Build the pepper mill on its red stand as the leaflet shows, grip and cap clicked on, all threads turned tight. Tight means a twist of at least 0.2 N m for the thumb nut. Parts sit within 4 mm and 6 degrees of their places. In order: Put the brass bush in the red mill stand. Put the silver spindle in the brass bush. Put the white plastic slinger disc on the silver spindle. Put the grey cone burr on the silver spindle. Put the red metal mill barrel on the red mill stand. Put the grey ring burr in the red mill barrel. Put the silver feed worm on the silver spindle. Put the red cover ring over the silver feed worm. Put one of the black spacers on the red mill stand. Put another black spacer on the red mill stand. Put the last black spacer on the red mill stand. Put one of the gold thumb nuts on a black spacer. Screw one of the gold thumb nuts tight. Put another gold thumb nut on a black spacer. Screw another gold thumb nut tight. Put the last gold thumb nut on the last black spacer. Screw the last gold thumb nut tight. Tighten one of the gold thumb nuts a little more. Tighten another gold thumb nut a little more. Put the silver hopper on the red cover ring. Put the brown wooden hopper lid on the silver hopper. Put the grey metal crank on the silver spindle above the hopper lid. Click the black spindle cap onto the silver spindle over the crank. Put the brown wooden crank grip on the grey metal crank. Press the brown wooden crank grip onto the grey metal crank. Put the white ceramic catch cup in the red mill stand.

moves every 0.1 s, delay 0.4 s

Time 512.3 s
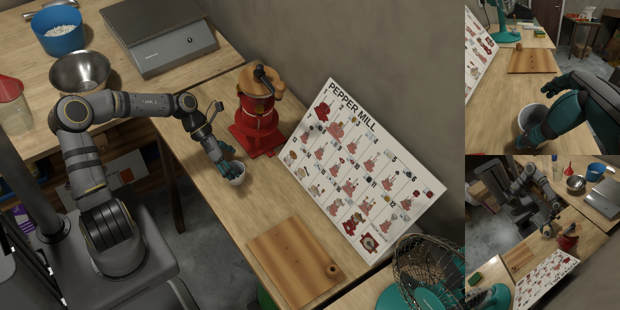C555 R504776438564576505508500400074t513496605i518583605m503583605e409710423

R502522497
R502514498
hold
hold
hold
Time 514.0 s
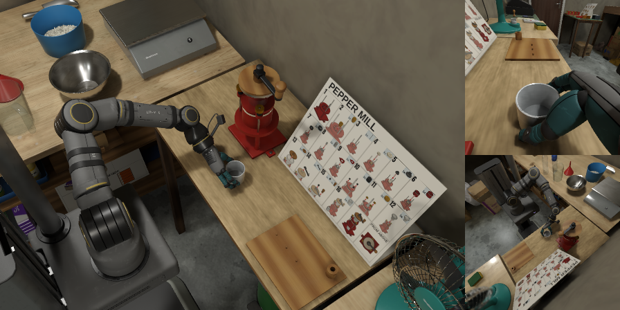C555 R505789437564577505508500400059t513503605i517575605m503574605e409719428

Rt500509500i500496500m500498500
Rt501515499i500493499m500495499
Rt501515499i500492499
R500495499t501515499i500491499m500494499
R500486500500499500500
R496482502499495500500
R490485506499491500500
R485491514498486500500
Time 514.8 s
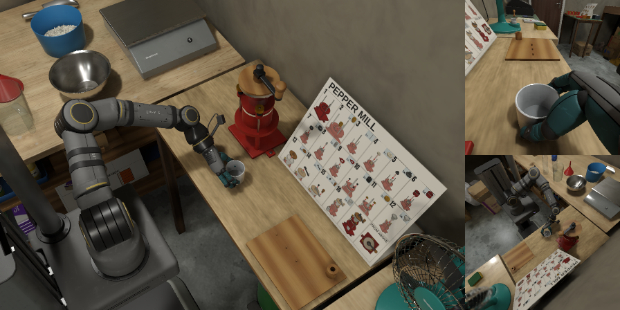C555 R505789437564577505508500400051t513507605i518570605m503570605e409719428

R482495524499482499500
R485495534499480499500e484495489
R490493543500478500500
R497491547500479500500
R503491547501480501500
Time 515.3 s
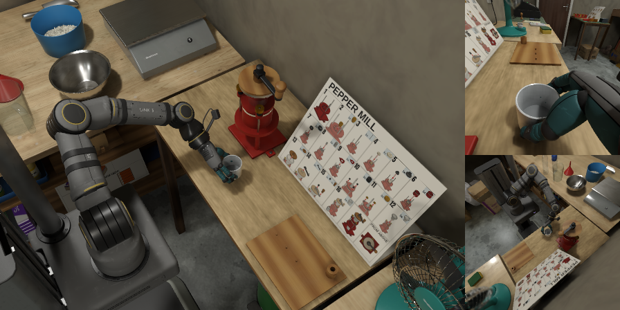C555 R502784439564577510517499401051t513507605i518570605m503570605e405715425

R505497539501484501500
R506507526502489501500
R504512513501493501500
R502510505
R501505501
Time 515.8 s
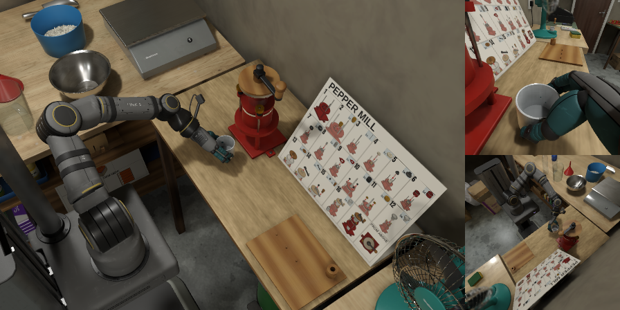C555 R498781456558576527544498410051t513507605i518570605m503570605e402714422

R501501499501500500500
R501500499
hold
R502500500
R508501502499500501500
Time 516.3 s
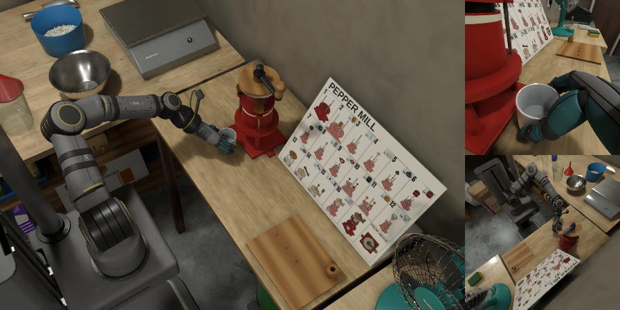C555 R499784463554577534553500415051t513507605i518570605m503570605e403716424

R516502504
R522502508
R524501511500500501500
R523500512
R521500512
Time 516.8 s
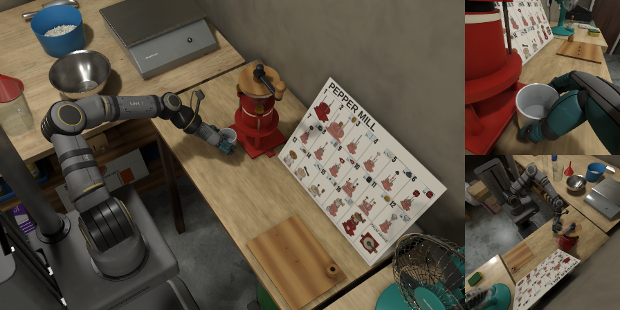C555 R499784464554577534553500415051t513507605i518570605m503570605e404716424

R518501510
R514501507
R508502504e509501503
hold
R502501500
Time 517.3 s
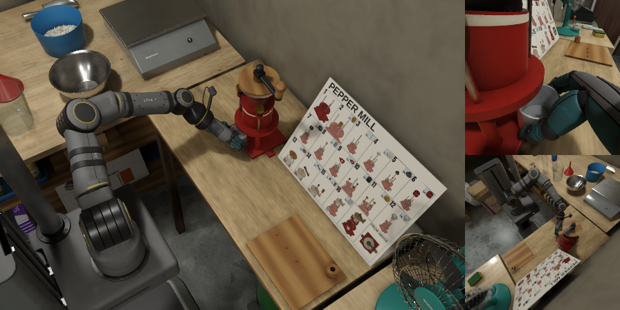C555 R508785468554578533553500415051t513507605i518570605m503570605e412719429

hold
hold
hold
hold
hold
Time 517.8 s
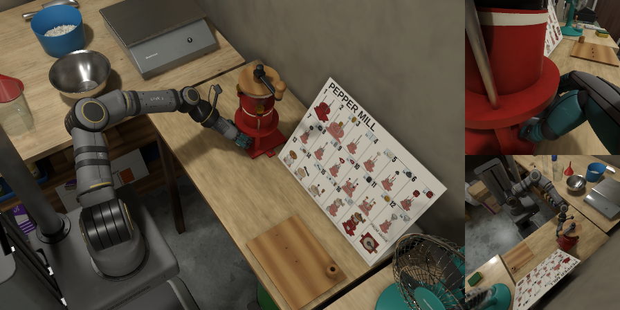C555 R511786470554578534553500415051t513507605i518570605m503570605e415719430

hold
hold
Rt500507500i500496500m500497500
Rt499500500i500499500m500499500
R500500499t500499500i500501500m500501500
Rt500499500i500502500m500502500
Rt500498500i500503500m500503500
R501500499t500498500i500503500m500503500
Rt500495500i500506500m500506500
Rt500497500
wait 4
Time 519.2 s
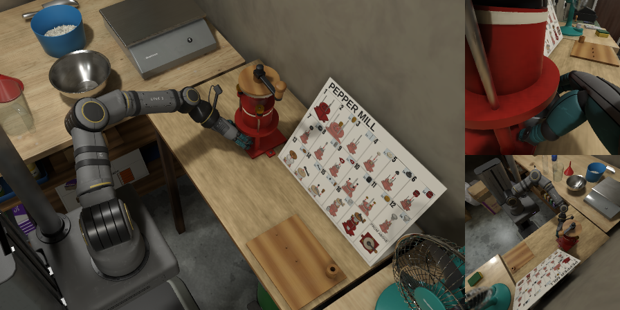C555 R511786470554577534553500415060t513503605i518575605m503575605e415719430

R497500497
R490500493
R485500490502500497500
R483502489505500492500
R484503489507500488500
R485504489508500486500
R486503489509500486500
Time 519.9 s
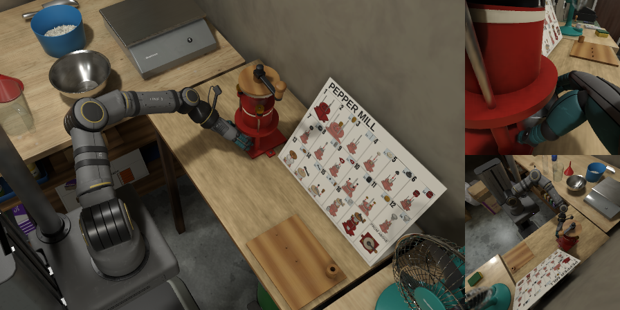C555 R510786469554577534553500415064t513501605i518578605m503578605e414719430

R488503490508500487500
R492502493506500490500
R496501496
hold
hold
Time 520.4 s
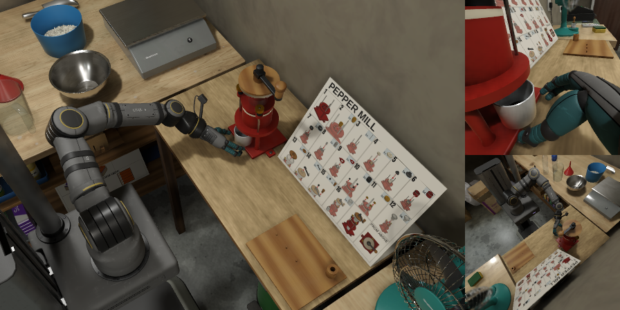C555 R504787465564565540553500415065t513501605i518578605m503578605e401725426

hold
R502500500t500502500i500497500m500497500
R503500501t500508500i500491500m500491500
R503500501t500511500i500487500m500488500
R504499502t500511500i500487500m500488500
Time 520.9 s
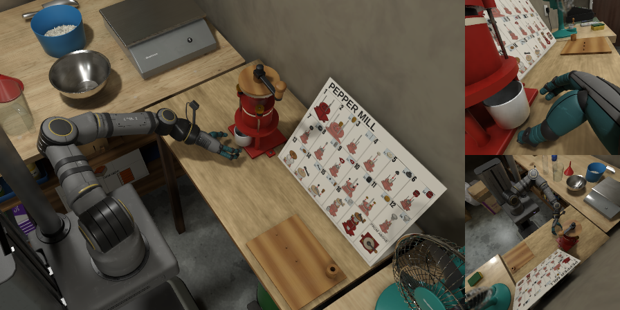C555 R502787463569557544553500415065t513501605i518578605m503578605e395731424

Rt500510500i500488500m500488500
R504499501t500510500i500495500m500495500
R504500501i500495500m500495500
R505500502t500503500m500497500
R507500504i500498500m500499500
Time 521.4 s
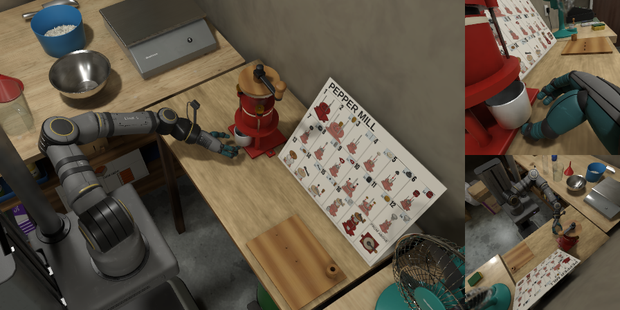C555 R503787464569557543553500415040t513512605i518564605m503565605e396731424

R510500505t500506498i500495499m500497499
R512500507t500503499i500499500m500499500
R514500507t500501500i500501500
R514500508
R515499507i500501500
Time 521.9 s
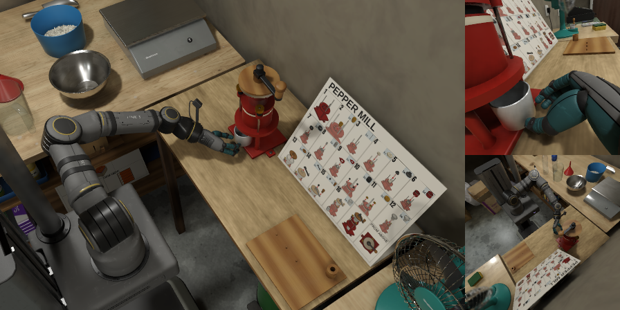C555 R504787465569557543553500415026t513519605i518558605m503559605e397731425

R514499508
R514499507e513500506
R513500507e513501506
R512500507e512500505
R509500504
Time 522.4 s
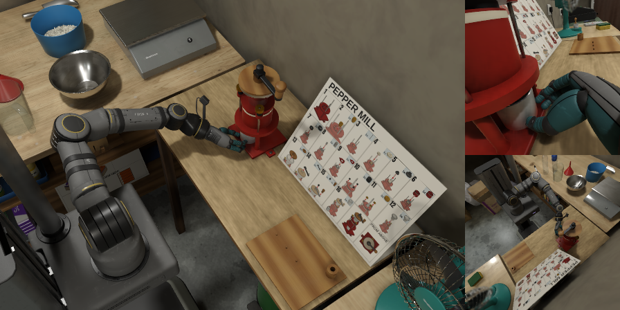C555 R510787468569557543553500415024t513521604i518558605m503558605e402732428

hold
hold
hold
hold
Re503493500
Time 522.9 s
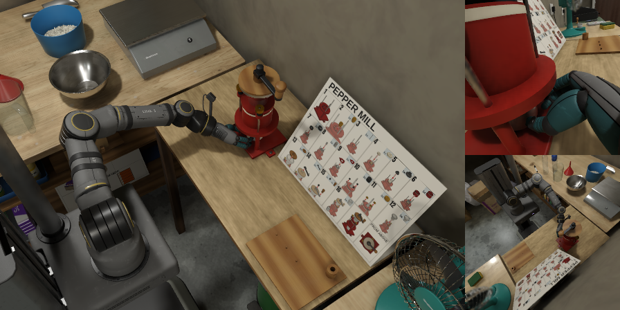C555 R514787471569557543553500415024t513521604i518558605m503558605e407733431

Re508487501
R501500500e510482500
R499499499t500496500i500504500m500504500e508482499
R492498495t500490500i500509500m500510500e497488496
R483496489t500485500i500514500m500514500
R475494483t500483500i500517500m500517500
R469490479
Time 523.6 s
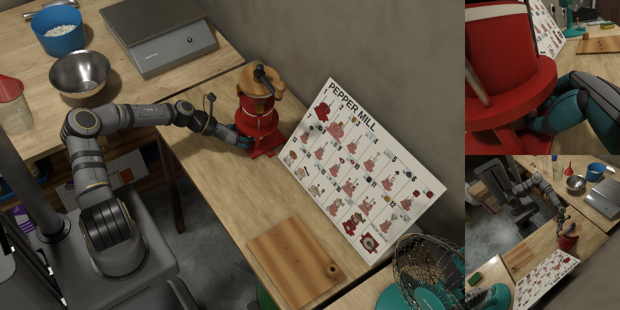C555 R514787471569557543553500415024t513521604i518558605m503558605e409729431

R464484476
R462478475t500497500
R463475476e470474469
R467477478
R472480482
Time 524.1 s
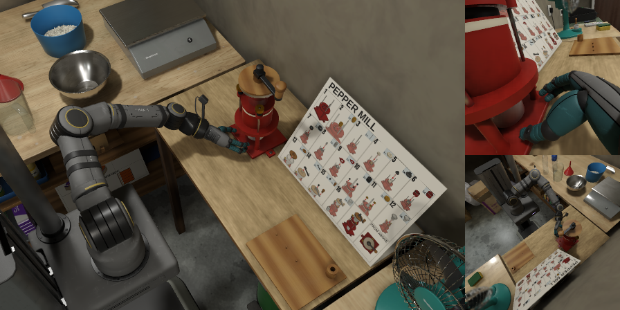C555 R507785467569557544554500416060t513504605i518576605m503576605e403724427

R479484486
R487490491
Re493500493
hold
hold
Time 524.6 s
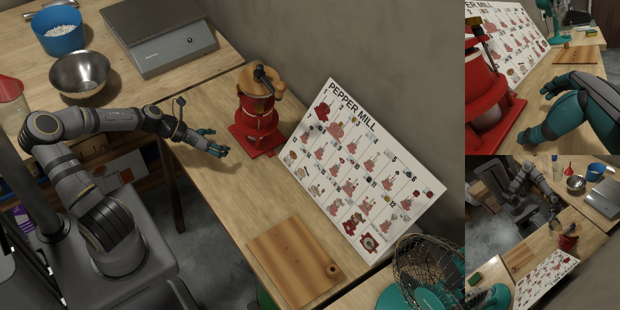C555 R494777458569557544554500416065t513500605i518578605m503578605e391715415

hold
hold
hold
hold
hold
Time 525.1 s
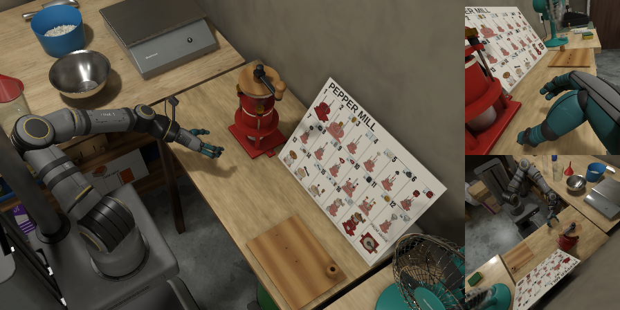C555 R489774455569557544553500415065t513500605i518578605m503578605e388714411

hold
hold
hold
hold
hold
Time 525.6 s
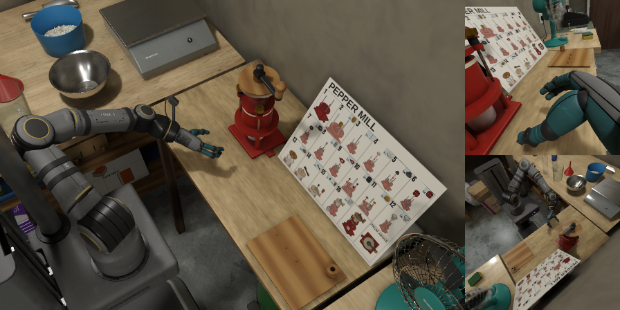C555 R489774455569557543553500415065t513500605i518578605m503578605e388714411

hold
hold
hold
hold
hold
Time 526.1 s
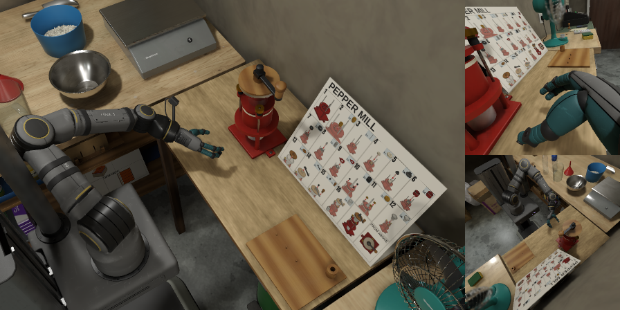C555 R489774455569557543553500415065t513500605i518578605m503578605e388714411

done
